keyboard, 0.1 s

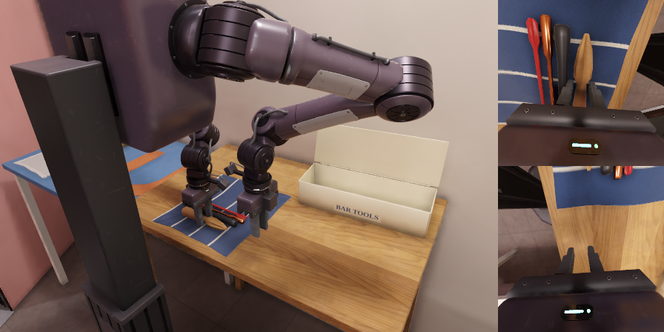R -3 563 706, 0 100 0, 58 0 81, 26. L -170 639 861, 0 100 0, -58 0 -81, 30. Base. Camera 659, -3 48 88, 100 5 0

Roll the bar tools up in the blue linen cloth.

L> a1 r13
